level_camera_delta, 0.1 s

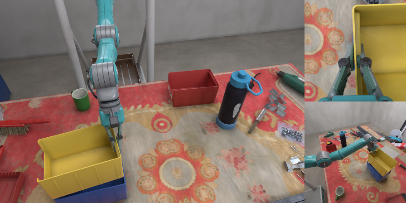R -112 610 426, 11 89 -44, -95 -4 -32, 3. Camera 853, 0 69 72, 100 0 0

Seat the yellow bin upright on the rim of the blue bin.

R500502500500500501498
